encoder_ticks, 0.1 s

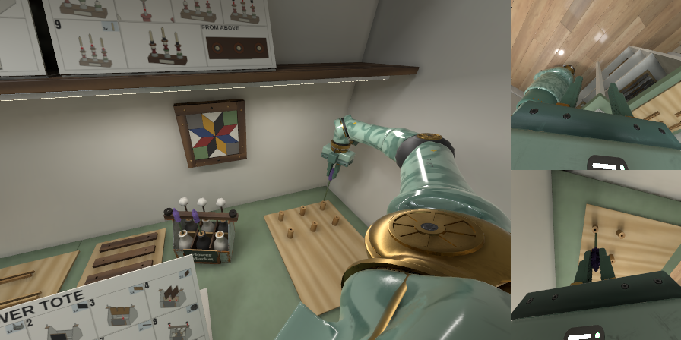R joints 66 87 -72 55 -115 96 -148, 318 -729 1022, 0 -1 -100, -100 5 0, 14. L joints 98 93 -106 98 -120 94 -109, 343 557 1014, 0 1 -100, 100 6 0, 48. Torso joints 408. Base. Head -45 34. Camera 107 -63 1464, 59 -59 -56, -71 -71 0
2794,3032,1234,2675,736,3146,359,14,3163,3103,845,3165,677,3114,813,48,408,0,0,2048,1537,2435

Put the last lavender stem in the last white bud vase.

2793,3110,1243,2866,729,3161,462,9,3163,3103,845,3164,678,3114,812,48,408,0,0,2048,1538,2435
